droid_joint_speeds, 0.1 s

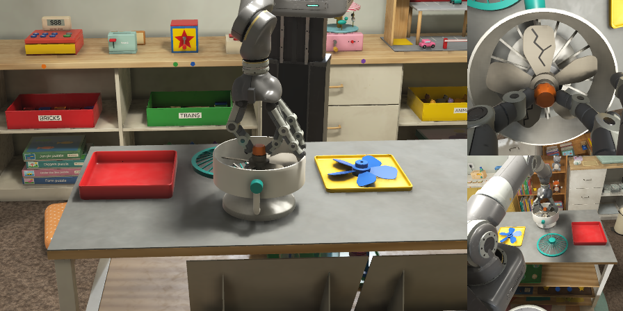R joints -2 72 7 49 -24 69 -105, 795 77 157, 0 5 -100, -4 100 5, 25, tips 0 -25 175, 30 95 176, 0 23 178, -30 101 174. Torso joints 907. Base. Camera 2265 425 747, -89 -25 -38, -27 96 -1

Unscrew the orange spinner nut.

[0.08, 0.17, 0.27, -0.31, -0.43, 0.37, -1.89, 0.93, 0.000, 0.000, 0.000, 0.000, 0.000, 0.000, 0.000, 0.000, 0.000, 0.000, 0.000, 0.000, 0.001, 0.000, 0.000, 0.00]
